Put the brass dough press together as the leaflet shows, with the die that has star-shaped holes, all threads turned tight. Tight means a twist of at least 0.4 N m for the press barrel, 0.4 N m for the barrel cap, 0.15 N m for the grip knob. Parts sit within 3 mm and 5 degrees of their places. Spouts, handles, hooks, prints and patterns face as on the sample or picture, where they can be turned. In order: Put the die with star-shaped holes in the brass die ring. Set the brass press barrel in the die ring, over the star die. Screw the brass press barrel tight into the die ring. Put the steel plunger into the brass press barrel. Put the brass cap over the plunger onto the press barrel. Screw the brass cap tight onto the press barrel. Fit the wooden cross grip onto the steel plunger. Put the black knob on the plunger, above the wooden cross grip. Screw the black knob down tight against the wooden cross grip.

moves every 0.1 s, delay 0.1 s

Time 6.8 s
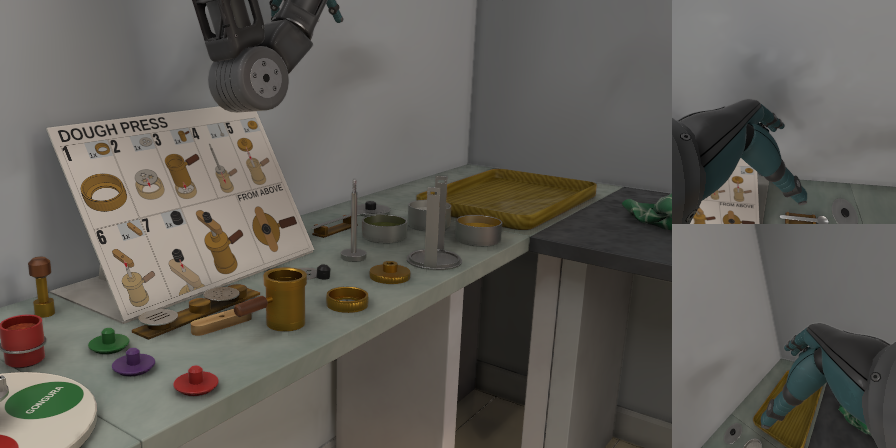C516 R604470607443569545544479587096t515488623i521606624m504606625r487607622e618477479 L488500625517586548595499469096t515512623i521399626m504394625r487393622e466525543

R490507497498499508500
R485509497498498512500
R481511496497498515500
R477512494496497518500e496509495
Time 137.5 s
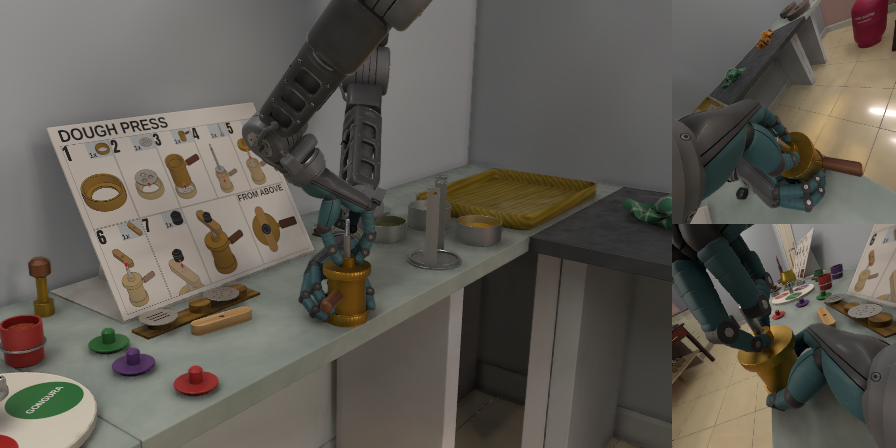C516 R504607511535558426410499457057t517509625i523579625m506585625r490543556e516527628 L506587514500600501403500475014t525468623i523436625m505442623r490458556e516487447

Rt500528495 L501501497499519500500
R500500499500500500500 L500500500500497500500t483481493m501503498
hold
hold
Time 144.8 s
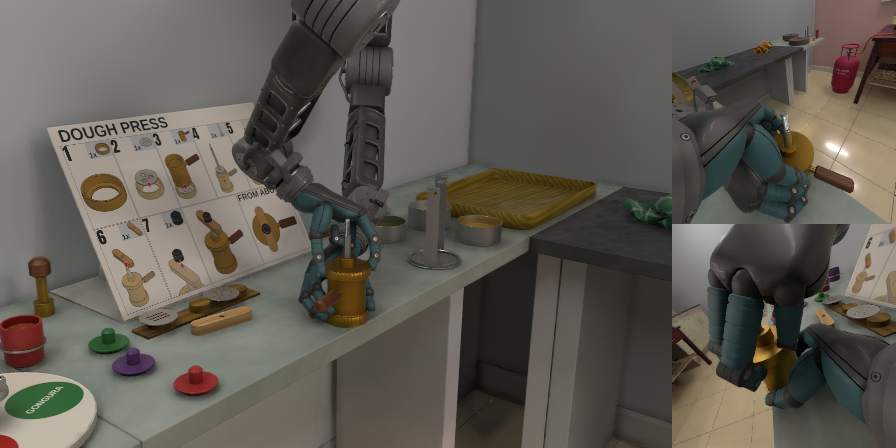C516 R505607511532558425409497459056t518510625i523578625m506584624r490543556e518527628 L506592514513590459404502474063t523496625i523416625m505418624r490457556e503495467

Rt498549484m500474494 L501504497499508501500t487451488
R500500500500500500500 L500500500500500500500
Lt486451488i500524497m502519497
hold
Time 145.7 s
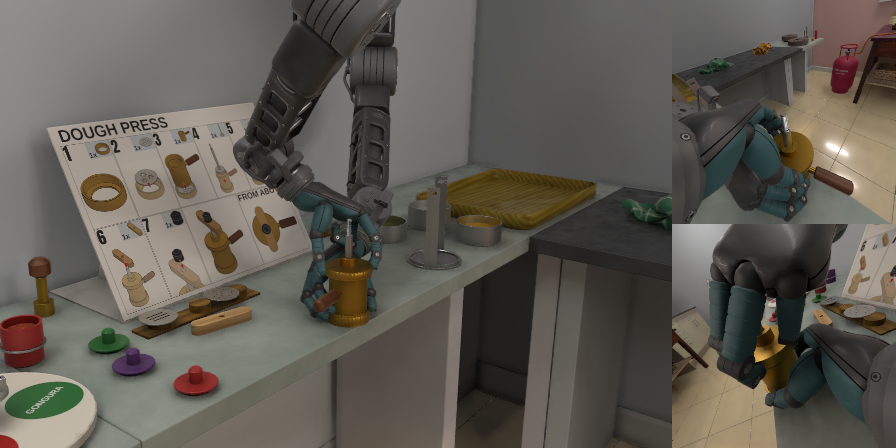C516 R505607511529558424408497462056t518510625i523578625m506583624r490543556e520527627 L507591514514590459404502472064t517495625i524415625m506417625r490457556e503495467

R479498500 L480499500t489453487
R471498501 L473499501
R471499501 L473500501
R477499501t495549484 L479501501
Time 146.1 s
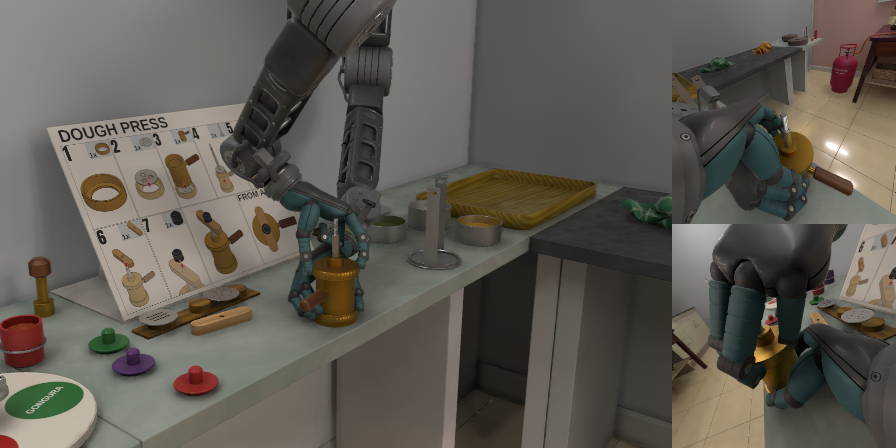C516 R498607511529558424407497462056t518510625i523578625m506583624r490543556e516527627 L500591514514590459404502473064t515495624i524415625m506417625r490457556e502495469

R488499500 L489501500
R494499500
hold
hold
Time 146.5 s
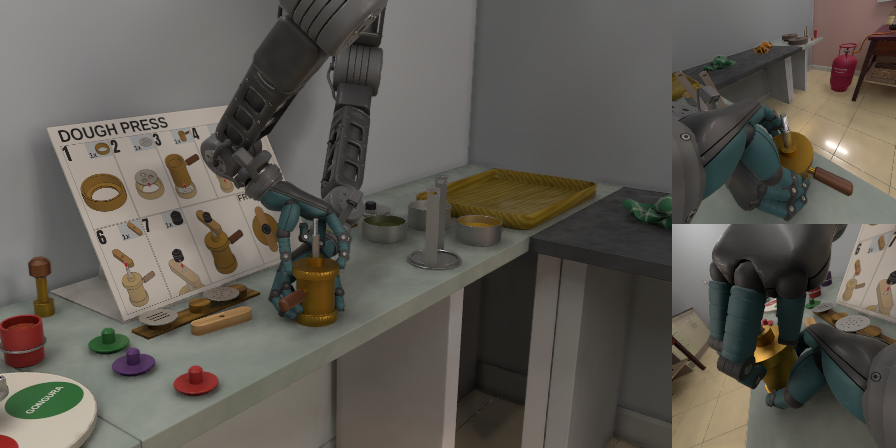C516 R492607511529558424408497462056t518510625i523577625m507583624r490543556e512526627 L494591514514590459404502473064t515495624i524416625m506417625r490457556e500495472

R499500500500500500500
Rt494549484
R500500500
R500500500
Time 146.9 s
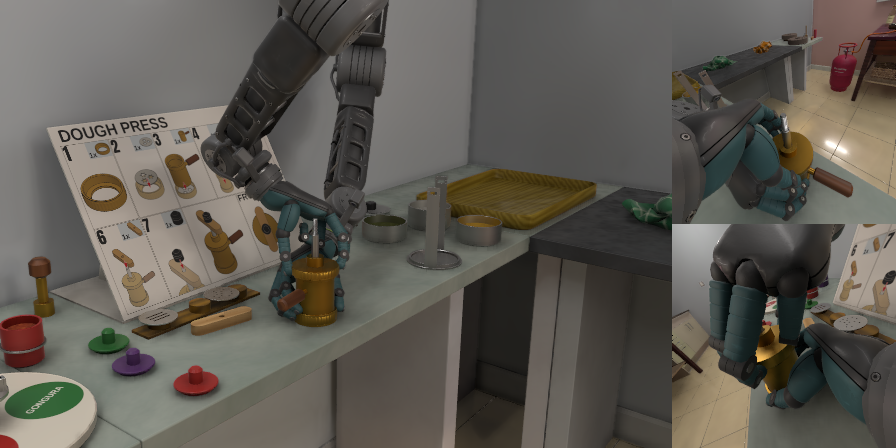C516 R492607511527558423407497465056t517510625i523578625m507583624r490543556e514527626 L494591514513590459404502473064t514495624i524416625m506417625r490457556e500495472

Rt498537492i499487498m500481497 Lt497464494i499519498m501516497
Rt497513499i500495500m500493500 Lt497487500i500506500m500506500
Rt500499500i500501500m500501500 Lt500501500i500499500m500499500
Rt500497500i500503500m500503500 Lt499503500i500497500m500497500
Rt500496499i500505500m500505500 Lt498504499i500495500m500495500
Rt498485498i500517500m500517500r500498504 Lt499510499i500487500m500486500r500502504
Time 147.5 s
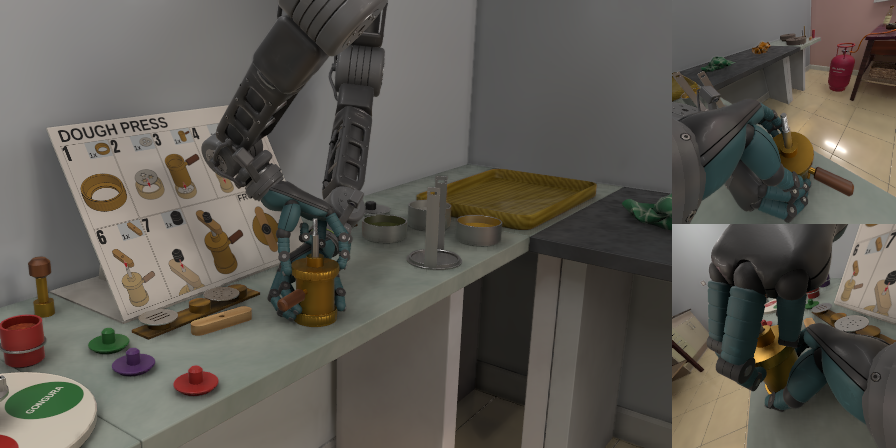C516 R492607511529558423407497463061t518506625i523580625m507586625r490543556e512526627 L494591514513590459403502475070t515499624i524413625m506415625r490457556e500495472

Rt498489499i500519500m500513500r500497506 Lt500506500i500491500m500490500r500503506
Rt498495500i500510500m500505500r500498507 Lt500501500i500497500m500495500r500502507
R500499500t499502501i501500500m500496500r500500506 L500498500t500496501i500502500r500500506
R498497504500498500500t499503500i500497500r500500504 L500491500r500500504
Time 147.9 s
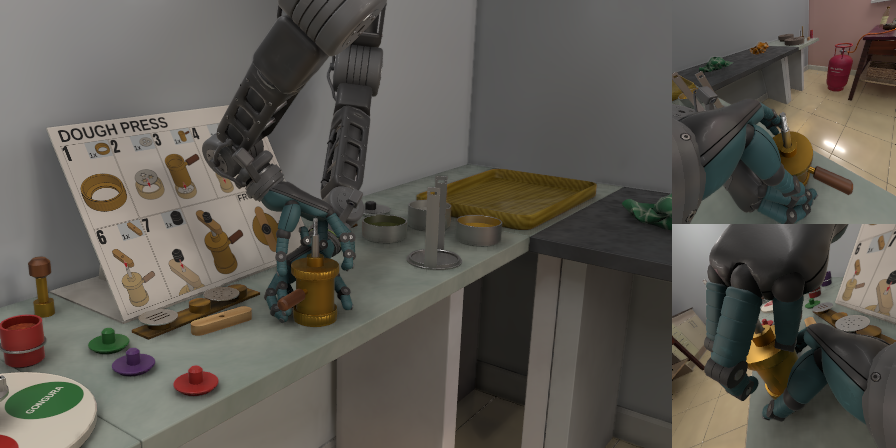C516 R492607511529558424408497462087t516496624i523597625m507598625r490540563e512526627 L494591514512590459403502475085t515504624i524404625m506404625r490460563e500495472

R495495509500497500500t500503500 L500483500501498500500
R492492516 L498478499502491501500
R492490521 L497477497504483502500
R492489524 L496478496506477503500
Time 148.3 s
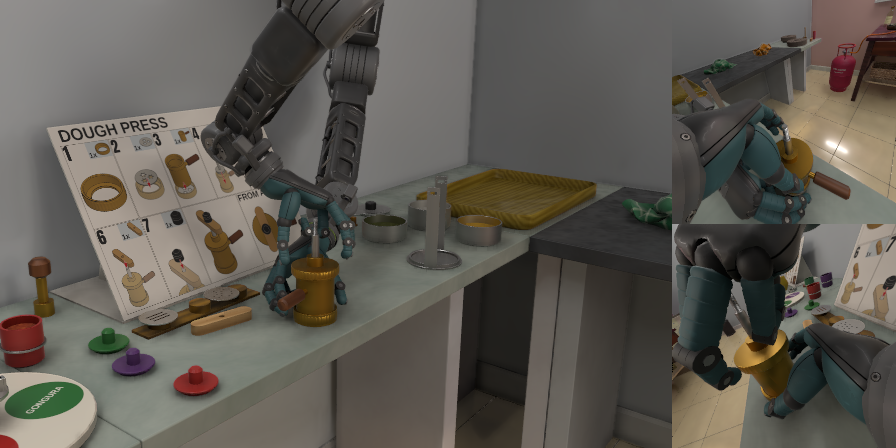C516 R490605515531558425409497460080t515499624i523594625m507595625r490540566e511526634 L494584514514591462405502468082t515502625i524405625m506404625r490460566e502491464

R492488525 L495480497506475504500
R495489522500501500500 L494482497505474504500
R499492519499503499500 L493483497505474504500e521488470
R504492519498505499500 L493485496504474505500e522487472
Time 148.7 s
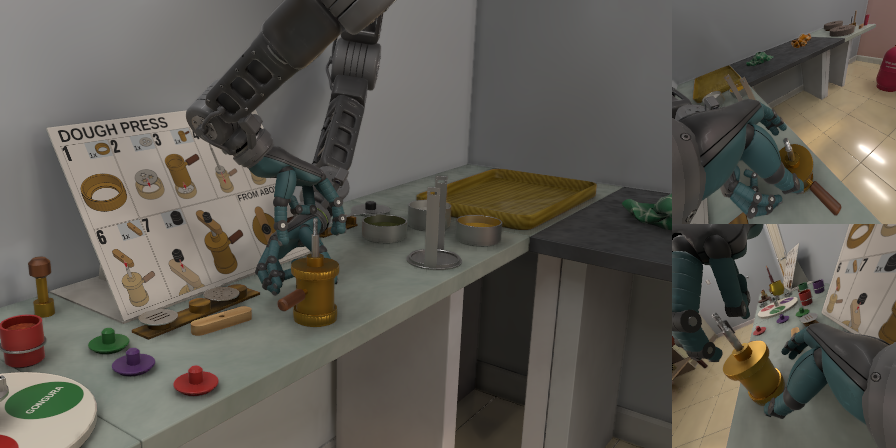C516 R487601524531558425408497460080t515499624i523594625m507595625r490540566e512524643 L492577514520594474420501440082t515502625i524405625m506404625r490460566e508488454

R505490523498506499500 L491485495503474505500e524488474
R508489529498508499500 L491486496503473505500e525489476
R509488533498509499500 L491487496503473504500
R510486534497510499500 L488488496502474505500
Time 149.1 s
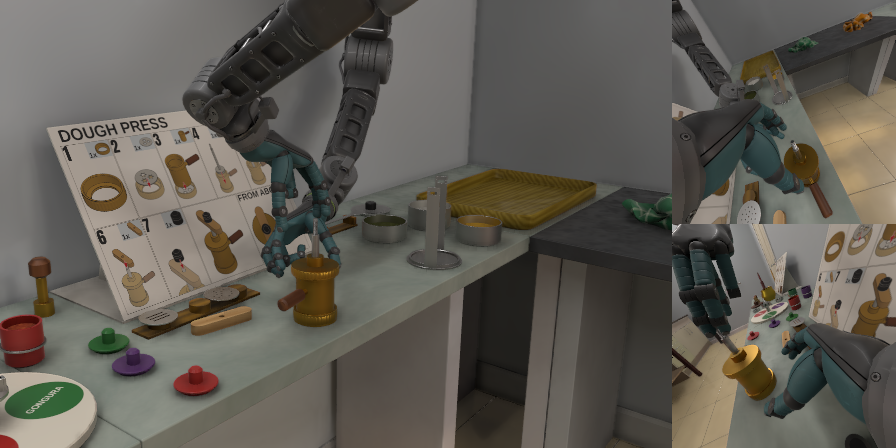C516 R489597534525556421405498468080t515499624i523594625m507595625r490540566e520522652 L489571512521597487448500415082t515502625i524405625m506404625r490460566e518483443

R508486535497510499500 L487490496501474504500
R509486535497510499500 L485492495501473504500
R509486534497510499500 L484494495500473504500
R509486534497510499500e509482526 L483497495500474504500
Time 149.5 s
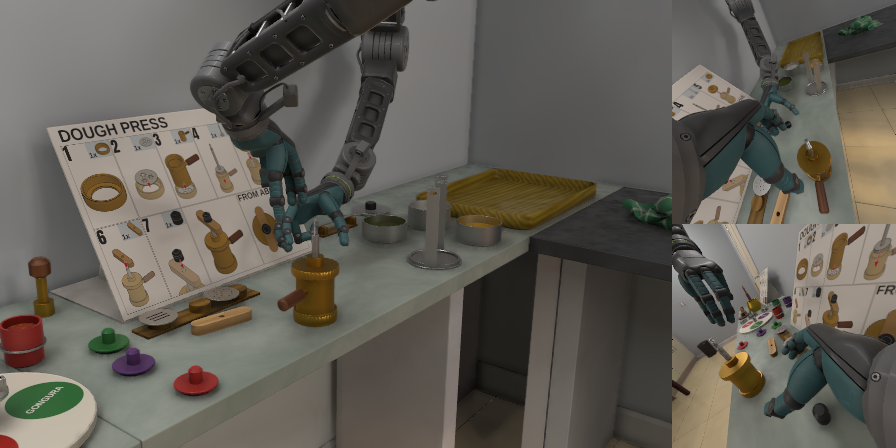C516 R493590550513552416401498483080t515499624i523594625m507595625r490540566e531514667 L483566511518598498489500401082t515502625i524405625m506404625r490460566e529479435

R509487535497510499500 L481500495500474503500
R509487535497510499500 L479505494499473503500
R510486534497510499500 L476510494499473502500
R510486534497510500500 L473520493499474502500e499505502
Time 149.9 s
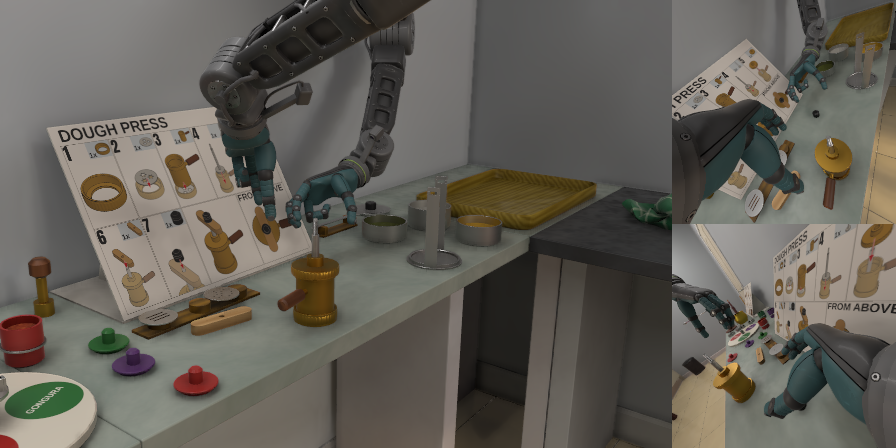C516 R495585563503549413400499496080t515499624i523594625m507595625r490540566e533508675 L476566509514599502522499402082t515502625i524405625m506404625r490460566e533478434

R509486534497510500500 L472530493499475502500e494510507
R509487534497510500500 L475540493499479501500e491517512
R509487533497509500500 L479547495500484501500e489523517
R508488530497508500500 L484551496500489501500
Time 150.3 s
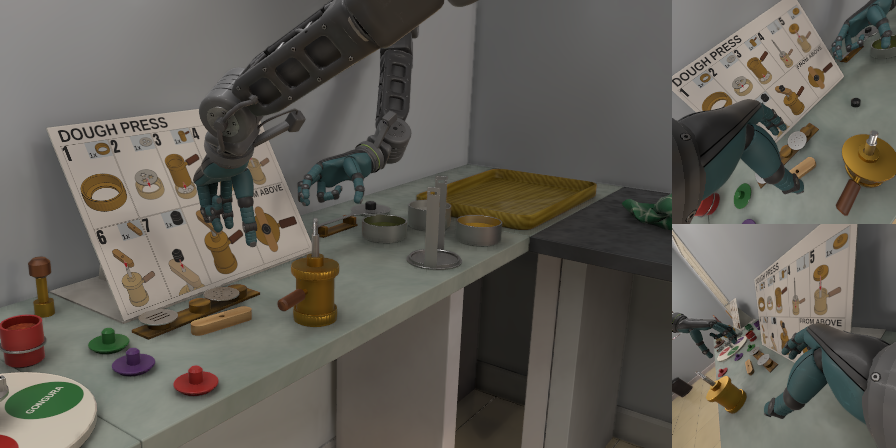C516 R499579579489545411401500512080t515499624i523594625m507595625r490540566e536498685 L463580506511599506557499418082t515502625i524405625m506404625r490460566e530485438

R506490526498508500500 L489549497500493501500
R505492519498506500500 L494539498
R504495513499504500500 L497527499
L498514499
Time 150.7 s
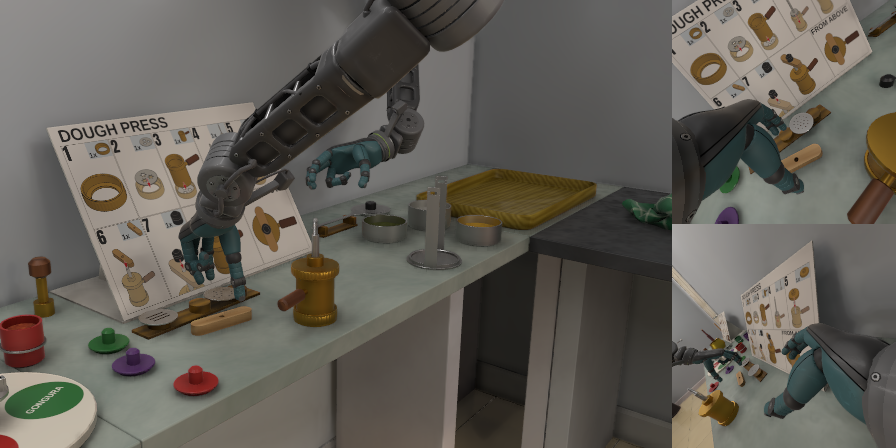C516 R502575589481543412402500521080t515499624i523594625m507595625r490540566e537493689 L459598505510599507564499423082t515502625i524405625m506404625r490460566e527495446

R500500502
R500500500
hold
hold
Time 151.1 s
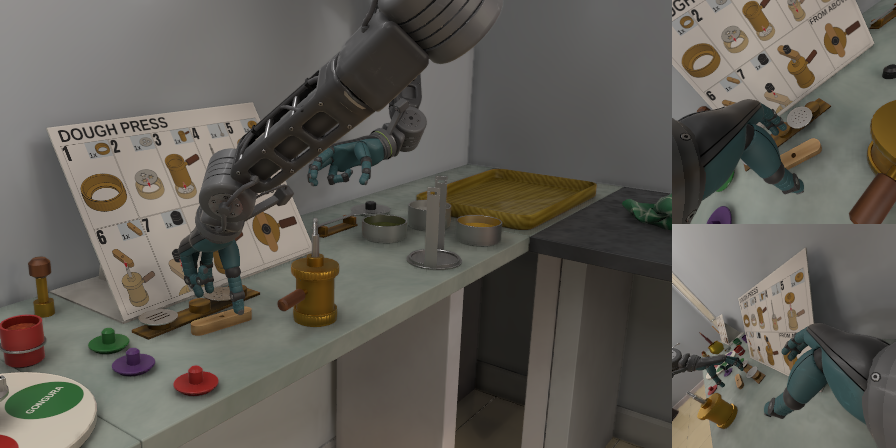C516 R502574590480543412403500522080t515499624i523594625m507595625r490540566e537492689 L459600505510599507563499423082t515502625i524405625m506404625r490460566e527496447

hold
L500501500t500489500i500512500m500512500
L501502500
L501504500500499500500t500490500i500511500m500512500
L501505500t500491500i500512500m500512500
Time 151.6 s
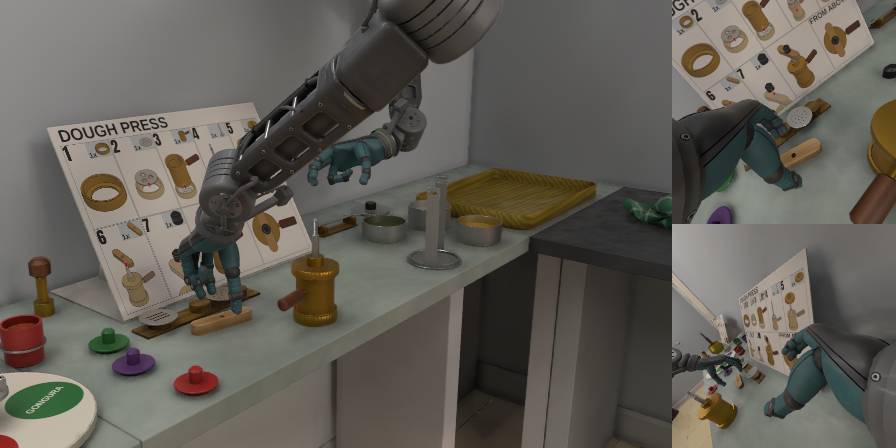C516 R502574590480543412403500522080t515499624i523594625m507595625r490540566e537492689 L459601505510599507564499423062t515492625i524416625m506415625r490460566e528496447

L501505500t500491500i500512500m500512500
L502506500501500500500t500491500i500505500m500505500
L501507500t500499500i500501500
L501507500t501491498i499508498m500507498r500500499
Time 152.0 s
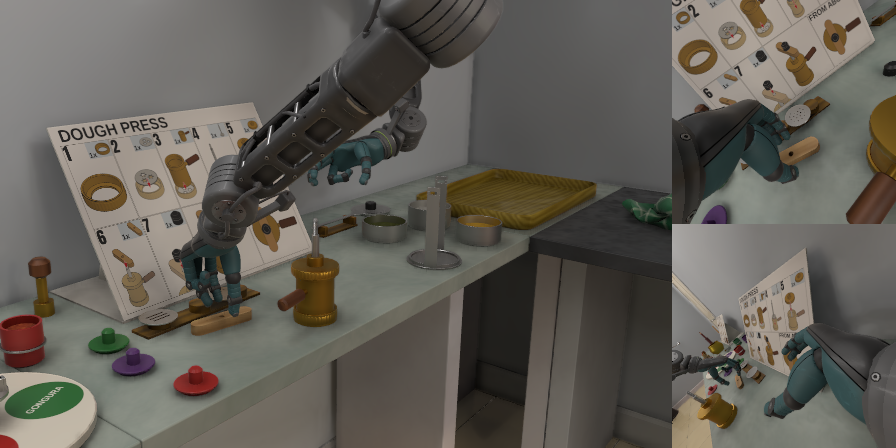C516 R502574590480543412403500522080t515499624i523594625m507595625r490540566e537492689 L459603505510599508564500423041t515483625i524427626m506427625r490460566e528497448

L499506501t500496500i500503500m500503500r500500501
L499506501500499500500t501488498i499505499m500505499r500500499
L498506502t502476494i499510498m500510497r500500497
L499506502t500502500i500498500m501499500r500500501
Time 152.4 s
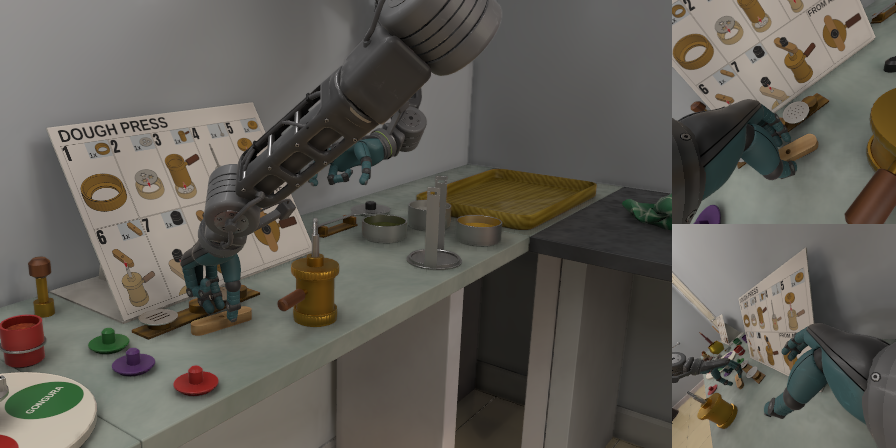C516 R502574590480543412403500522080t515499624i523594625m507595625r490540566e537492689 L459606506510599508565500424025t516473623i523433625m506432624r490460565e528500450

L499505502r500500502
L500505502t498515503m500493502
L500506502t498510502
L499504501t499503501
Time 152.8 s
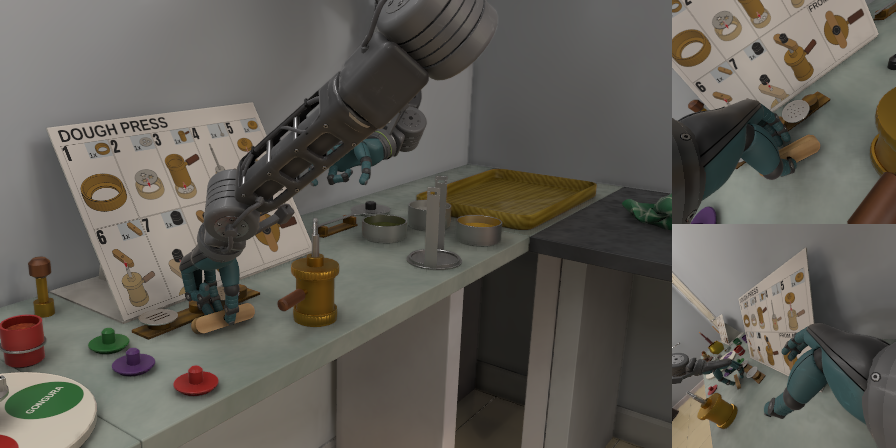C516 R502574590480543412403501522080t515499624i523594625m507595625r490540566e537492689 L459607506509599508565500424031t516476624i523430625m507430625r490460566e527501452

Lt500499500
hold
hold
hold
Lt500488500i500510500m500511500
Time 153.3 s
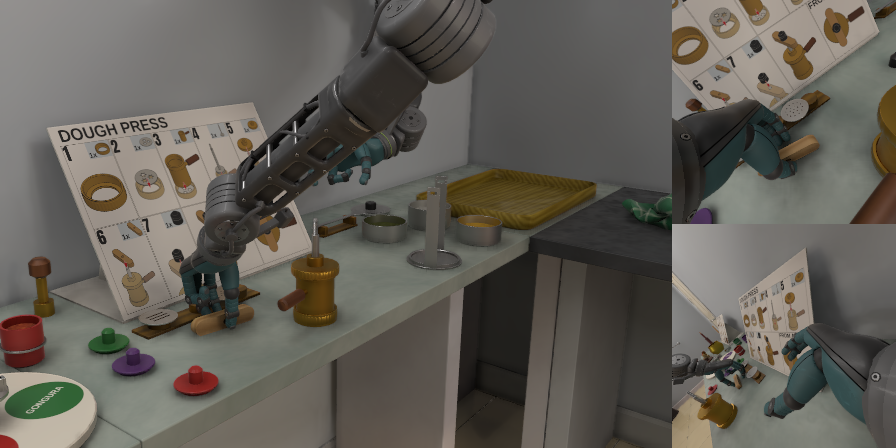C516 R502574590480543412403501522080t515499624i523594625m507595625r490540566e537492689 L458608507509599508565500424034t515478624i523429625m506429625r490460566e527501453

L500500500
Lt500498500i500502500m500501500
Lt501492497i500503499m500503498r500500499
Lt502482494i499508498m500508497r500500497
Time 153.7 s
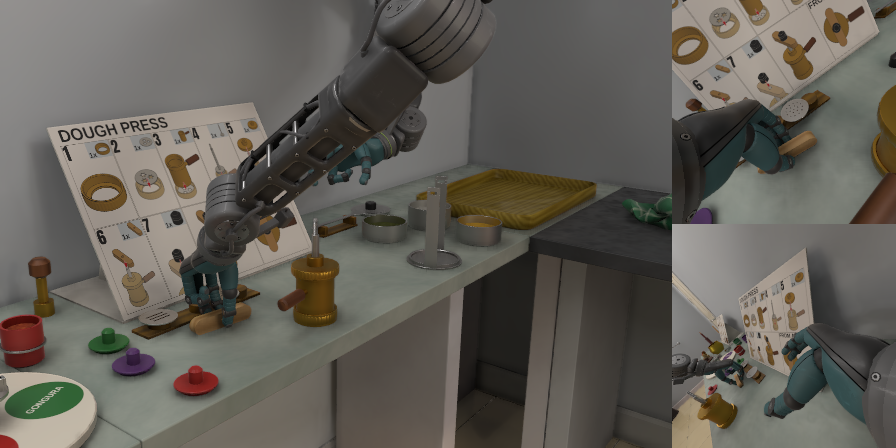C516 R502574590480543412403501522080t515499624i523594625m507595625r490540566e537492689 L458608506509599508565500424017t515468624i523437625m506436625r490460566e527501453

Lt500497500i500503500m500504500r499500500
Li500501500m500499501r500500501
Lt501490496i499505498m500504498r500499499
Lt502478491i498510497m499508496r500500497
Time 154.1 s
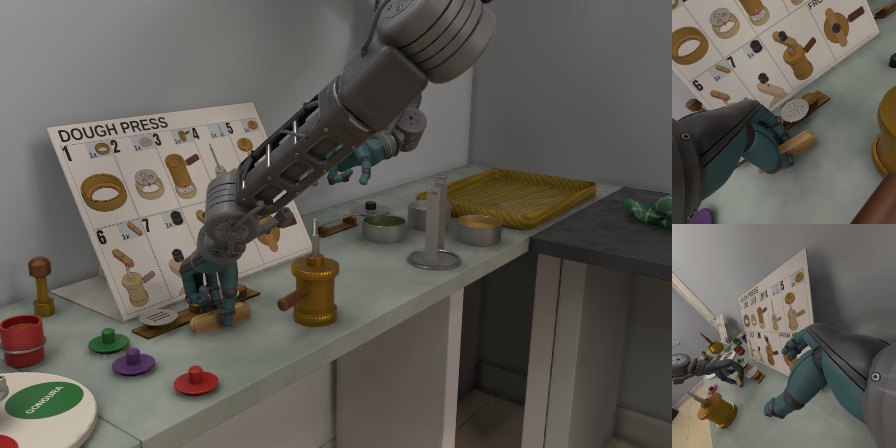C516 R502574590480543412403501522080t515499624i523594625m507595625r490540566e537492689 L458608507509599508565500424012t515466624i524439625m506439625r490460566e527501453

Lt503478490i498510496m499509495r500500497
L500496500t503478491i498513496m499512495r500500497
L500490500i499514495r500500497
L500480500500501500500t502479491e498485487
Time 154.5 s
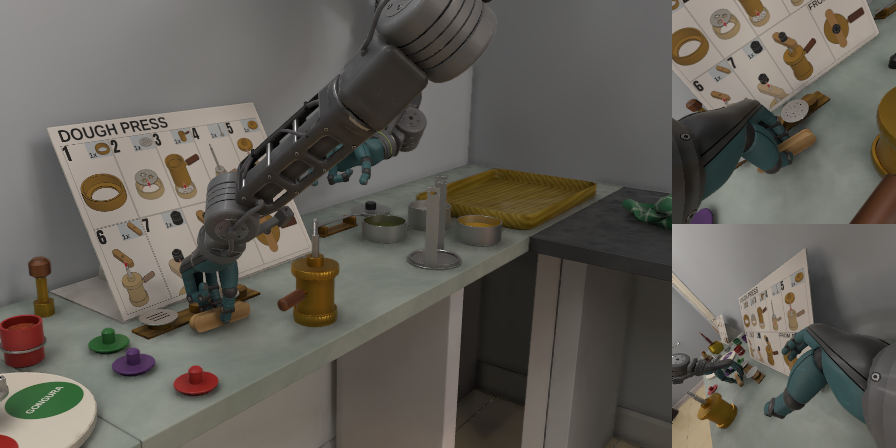C516 R502574590480543412403501522080t515499624i523594625m507595625r490540566e537492689 L458607507509599508565500424008t516463623i523439625m505440624r490459561e527501452

L501470500500502500500t502479491i498512495m500510495r500499497e498479482
L502459501500504500500t502481492i498511496m500509496e501474477
L507452502500506500500t502483494i498510497m500508497r500499497e505473476
L511448503500508500500r500499498e508471476
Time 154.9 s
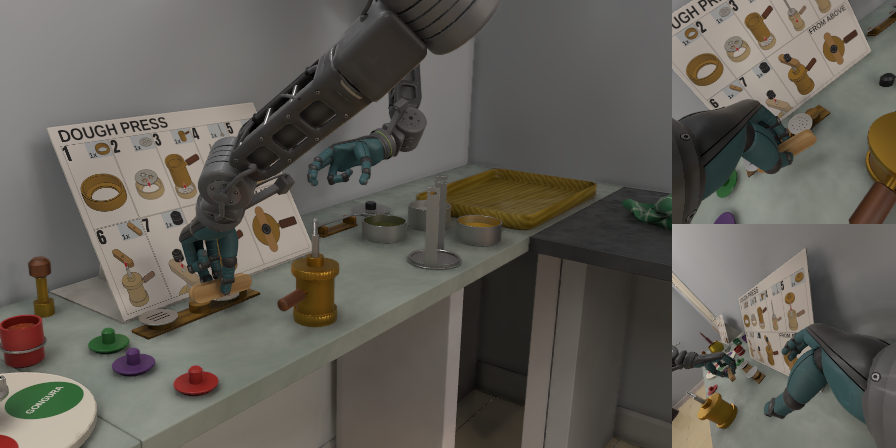C516 R502574590480543412403500522080t515499624i523594625m507595625r490540566e537492689 L460591507509599507561500420009t515463623i523439625m506440624r490458558e528490442

L515448503500509500500t501484494i499510497e510471478
L521450505500510499500t501485495i499509497m500507497r500499499
L527453506500511499500t501487495i499508497m500506497
L534460507500513499500
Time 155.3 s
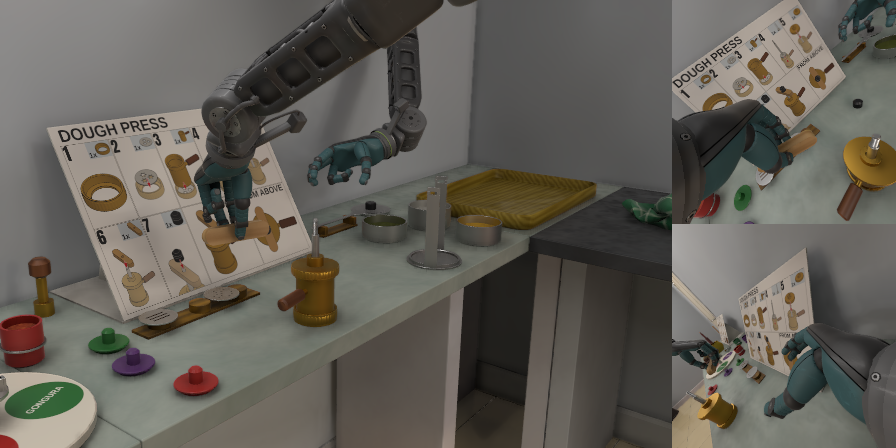C516 R502574590480543412403501522080t515499624i523594625m507595625r490540566e537492689 L467573508510599506551500414009t515464623i524439625m506440625r490457556e532481436

L540468508500514499500t501488496i499507498m500505498
L544479509500516499500
L545491510500518499500t501486495i499508497m500506497
L539503508501518499500
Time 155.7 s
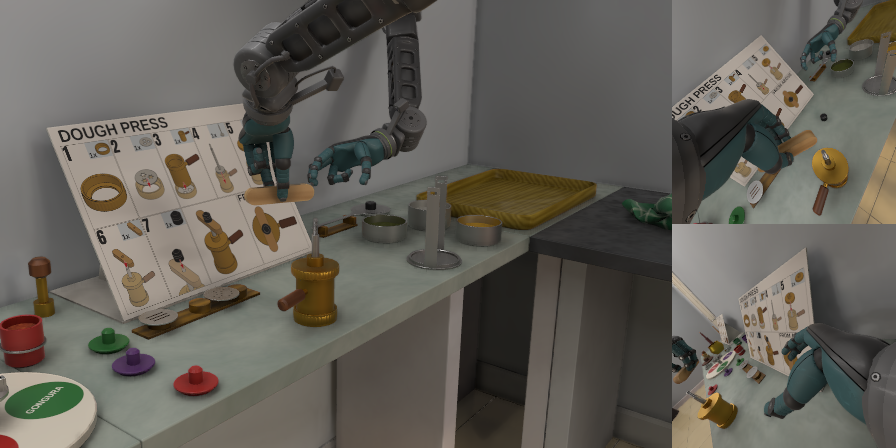C516 R502574590480543412403501522080t515499624i523594625m507595625r490540566e537492689 L484561511511599503532499405009t515464623i524439625m506440625r490457556e540474430

L528511505501516499500
L516512502501512500500e496503502
L506506501t502485494m499507497
Lt502484494i498508497
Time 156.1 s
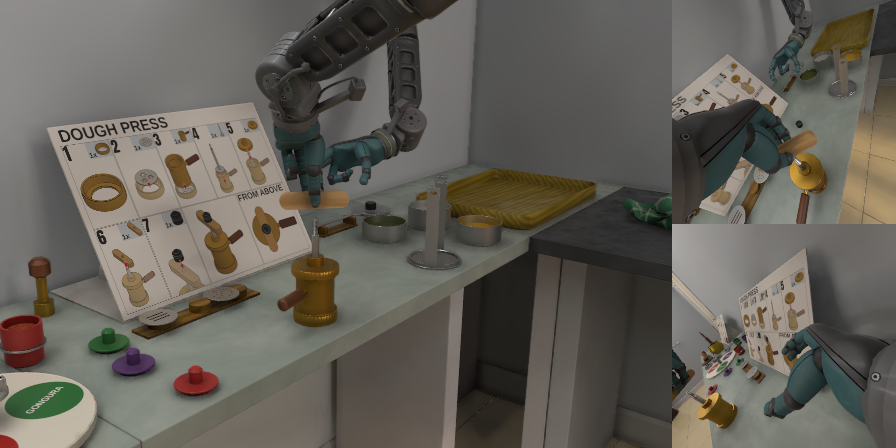C516 R502574590480543412403501522080t515499624i523594625m507595625r490540566e537492689 L494564513512599502511500401009t515464623i524440625m507440624r490457556e541474430

L500500500
Lt502483494i498510497m499508497
L498500499496501499500t502483493
L494498495489501498500
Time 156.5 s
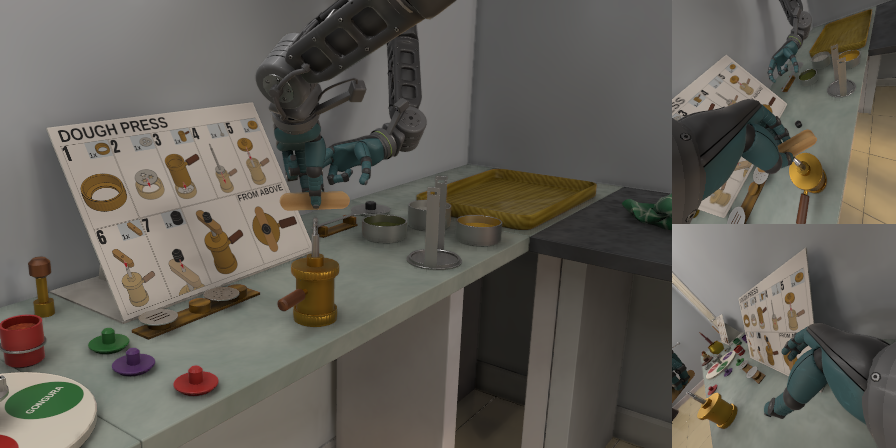C516 R502574590480543412403501522080t515499624i523594625m507595625r490540566e537492689 L494564513512599501512500401009t515463623i523439625m506440625r490457556e541474430

L487498490484502498500
L482500484481502498500t502485494
L478503479480502497500
L475507476480502498500
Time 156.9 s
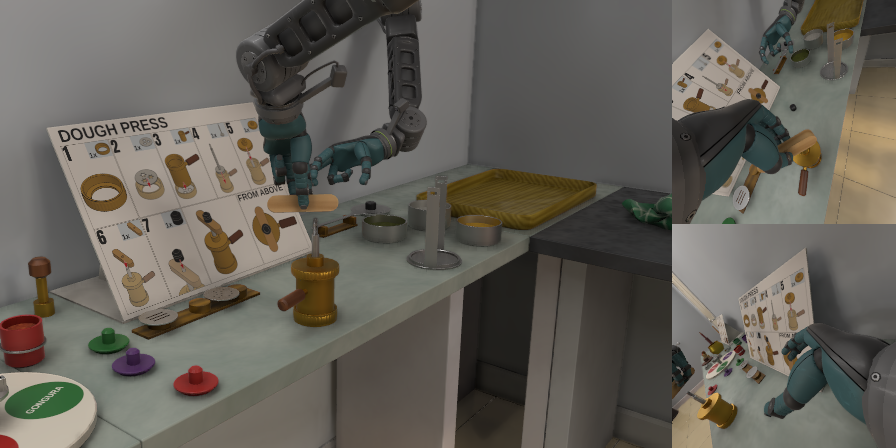C516 R502574590480543412403500522080t515499624i523594625m507595625r490540566e537492689 L489564507515596478508477403009t515463623i523439625m505440625r490457556e534474432

L472513474480502498500t502485495i499509497m500506497
L472520472481502498500
L473528473481502498500
L475536474480502499500t502486495e469512524
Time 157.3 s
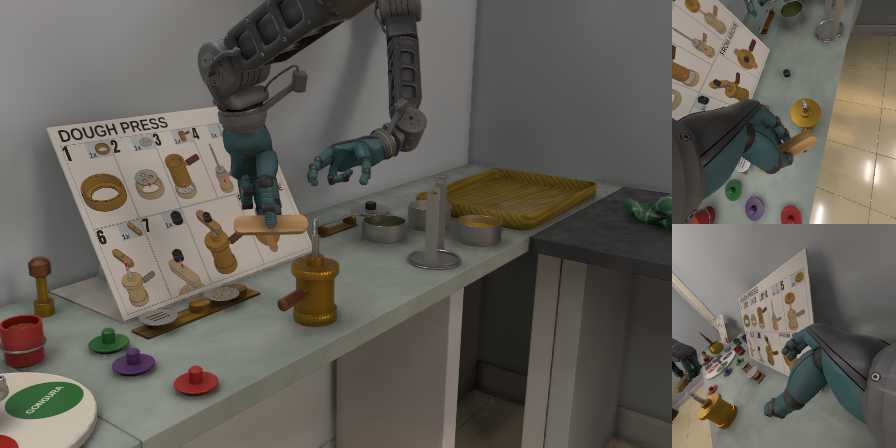C516 R502574590480543412403500522080t515499624i523594625m507595625r490540566e537492689 L477571495517586452505451413009t515464623i524439625m506440624r490457556e523476437

L478544478481502499500e469517529
L482550482482503499500t501487496i499508497e473523534
L488551488485502500500m500505498e479527536
L493547493488502500500e484525535
